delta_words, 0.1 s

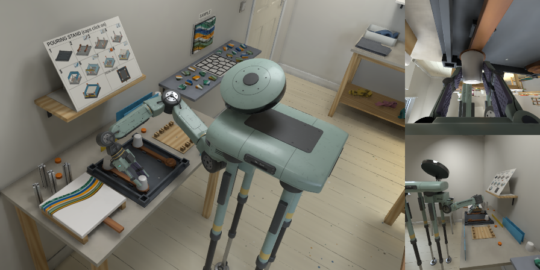R -149 1193 1137, 65 72 -22, 30 1 95, 43. Base. Camera 2085, 7 62 78, 99 -11 0

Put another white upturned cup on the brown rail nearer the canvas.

R down 1 tipaway 0 open 21
